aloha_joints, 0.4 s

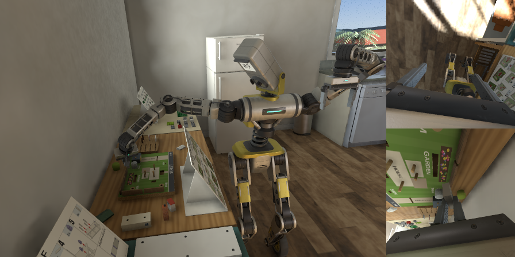R joints 62 112 -95 68 -101 81 -60, 19 -763 914, -53 -21 -82, 37 -93 0, 13. L joints 155 46 -110 110 141 -103 62, 289 181 1223, 0 0 -100, 0 -100 0, 110. Torso joints 402. Base. Camera 1139 -495 1540, -92 8 -39, 11 99 -5
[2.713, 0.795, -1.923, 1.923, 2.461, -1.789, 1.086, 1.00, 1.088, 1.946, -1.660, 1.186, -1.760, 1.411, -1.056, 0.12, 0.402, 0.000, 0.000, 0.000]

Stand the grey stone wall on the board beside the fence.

[2.713, 0.795, -1.923, 1.924, 2.461, -1.789, 1.087, 1.00, 1.084, 1.886, -1.708, 1.171, -1.681, 1.455, -0.867, 0.00, 0.402, 0.000, 0.000, 0.000]
